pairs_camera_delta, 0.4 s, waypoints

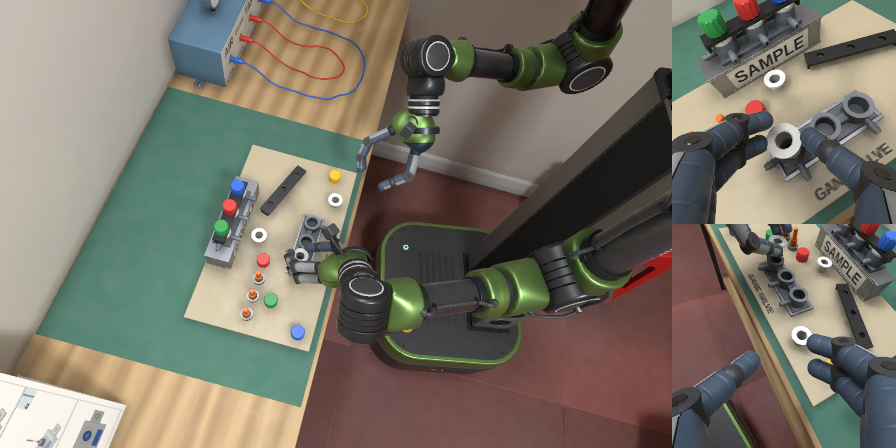R 76 -99 918, -63 70 34, -74 -67 -1, 38, tips 0 -28 146, 12 27 146, -12 27 146. L -63 56 861, -68 -15 72, 69 -45 56, 24, tips 0 22 145, 12 -17 146, -12 -20 147. Camera 880, 11 -42 -90

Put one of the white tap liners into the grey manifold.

R: grip=+1 thumb thumb_x=+0 thumb_y=+0 thumb_z=-1 index index_x=+0 index_y=+0 index_z=+0 middle middle_x=+0 middle_y=+0 middle_z=+0 | L: position x=+1 y=+1 z=+3 rotation rx=+0.0 ry=+0.0 rz=+0.1 grip=-15 thumb thumb_x=+0 thumb_y=-2 thumb_z=-1 index index_x=+0 index_y=+0 index_z=+0 middle middle_x=+0 middle_y=+4 middle_z=-1
